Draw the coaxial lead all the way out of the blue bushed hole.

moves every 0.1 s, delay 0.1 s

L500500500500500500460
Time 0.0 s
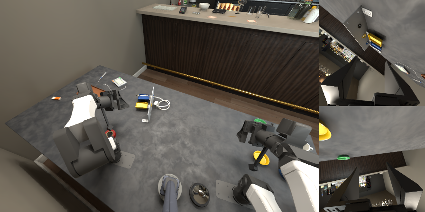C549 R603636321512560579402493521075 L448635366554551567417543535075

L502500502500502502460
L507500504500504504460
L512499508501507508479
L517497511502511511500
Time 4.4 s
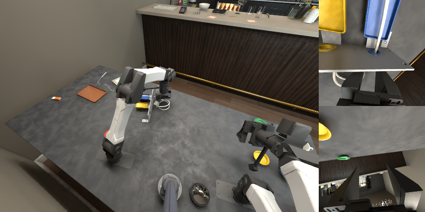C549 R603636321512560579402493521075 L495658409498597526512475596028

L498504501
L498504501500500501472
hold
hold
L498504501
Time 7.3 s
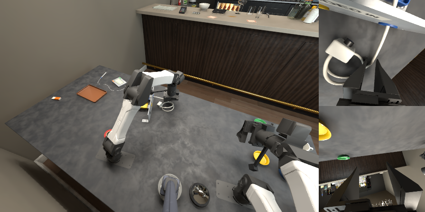C549 R603636321512560579402493521075 L510662406503596528511472595025

L484495500499501503500
L472491501499501504500
L461488503499500505500
L460487504500499504500
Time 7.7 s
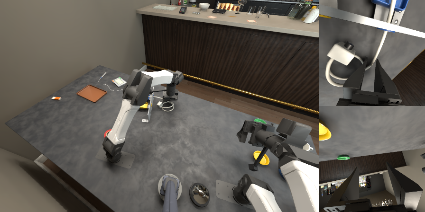C549 R603636321513560579402493521075 L507661407502596527512473595025

L466489504
L478493502500500502500
hold
hold
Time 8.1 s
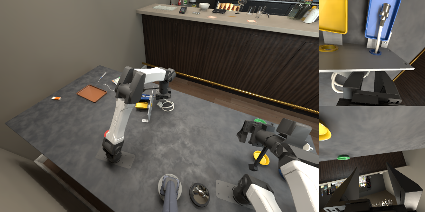C549 R603636321512560579402493521075 L494658408497596527513474596025

hold
L497498499501500500476
hold
hold
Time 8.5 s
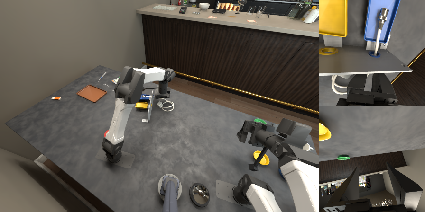C549 R603636321513560579402493521075 L493658408497596527513474596005

hold
hold
L500505499
L501512498
L505515497500500499500
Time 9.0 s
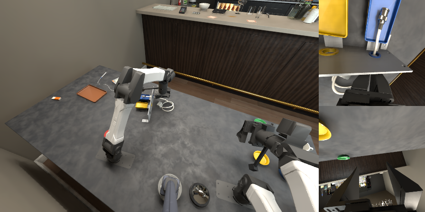C549 R603636321512560579402493521075 L494658408497596527513474596004

L512516496499500498500
L518516495498500497500
L522516494497500497500
L526515494497500497500
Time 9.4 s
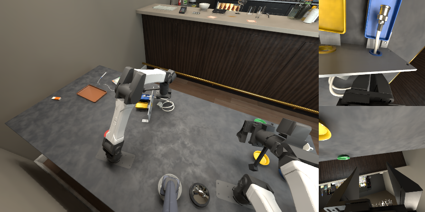C549 R603636321512560579402493521075 L496660408498596529513471595004

L528511494497500496500
L529508493497501496500
L530505493497501496500
L531503493
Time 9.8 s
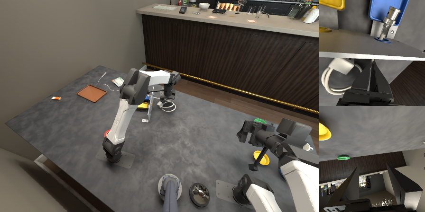C549 R603636321512560579402493521075 L504662407501596528512472595004

L531502494498500497500
L533500494498500495500
L534498494498501491500
L538497492497501489500
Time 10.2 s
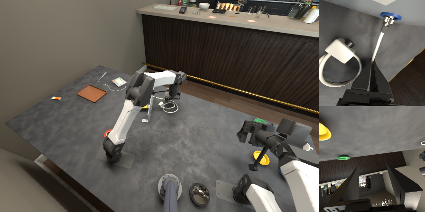C549 R603636321512560579402493521075 L513662406503596527511472595004

L542498490497501488500
L546499487498501488500
L546500485498500488500
L543500485498500489500
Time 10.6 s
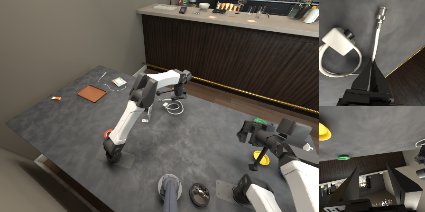C549 R603636321512560579402493521075 L526660403516596525508473596004

L538500488499500490500
L526500492
L516500496
L509500498
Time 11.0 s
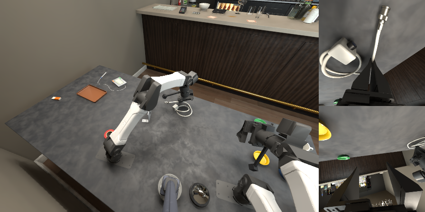C549 R603636321512560579402493521075 L537661399524594524506474596004

hold
hold
hold
L506501499500500498526
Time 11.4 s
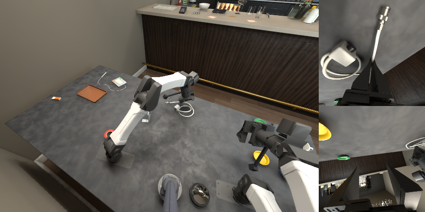C549 R603636321512560579402493521075 L538660399525594524505474596004

hold
hold
L504502498499501499500
L503499498
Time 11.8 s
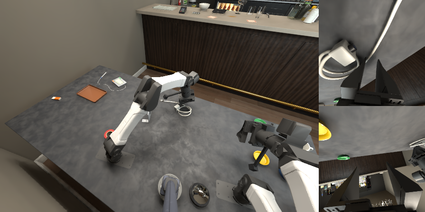C549 R603636321512560579402493521075 L539660399526593524505474596030

L501492496
L498482493
L493468491
L491455489
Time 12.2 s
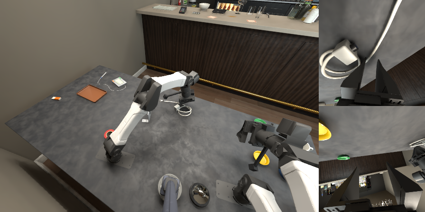C549 R603636321512560579402493521075 L538659398526594523505474597030

L490447488
L490447488
L491454489
L493464490
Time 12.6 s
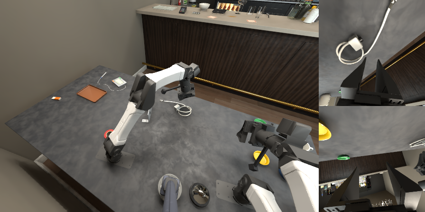C549 R603636321512560579402493521075 L535646395526594524505474596030

L496477493
hold
hold
hold
